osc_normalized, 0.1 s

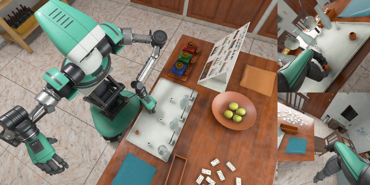R 397 -418 435, -1 0 -100, 94 -34 0, 96, tips 15 -12 123, 21 106 124, 4 106 125, -13 107 122, -28 104 102. L 458 51 29, 0 0 -100, -99 15 0, 18, tips 15 -29 124, 24 -62 125, 6 -63 125, -10 -40 61, -21 -40 55. Base. Camera 755 -260 1092, -36 31 -88, 78 62 -10

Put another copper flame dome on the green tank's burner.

[0.000, 0.000, 0.000, 0.000, 0.000, 0.000, -1.00, 0.000, 0.000, 0.000, 0.000, 0.000, 0.000, 0.000, 0.000, 0.000, 0.000, 0.000, 0.000, 0.000, 0.000, 0.000, -0.001, 0.009, 0.036, 0.000, 0.000, 0.000, 0.93, 0.000, 0.000, 0.000, 0.000, 0.000, 0.000, 0.000, 0.000, 0.000, 0.000, 0.000, 0.000, -0.001, -0.001, -0.010, 0.000, 0.000, 0.000]
